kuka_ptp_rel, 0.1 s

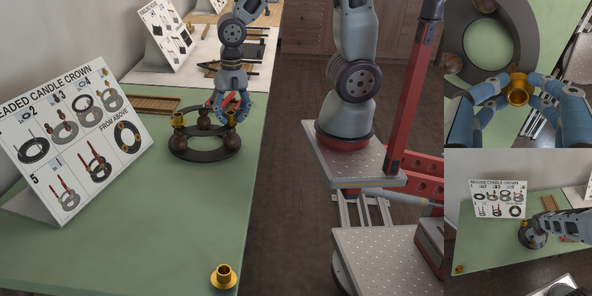R joints 1 7 138 0 35 169, 643 -4 116, 0 0 -100, -98 -17 0, 23, tips 19 -18 146, 18 21 146, -18 21 146, -18 -21 146. Torso joints 355. Base. Camera 723 1045 644, -4 -85 -52, -100 5 0

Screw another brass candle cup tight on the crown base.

GRIP(8.2)
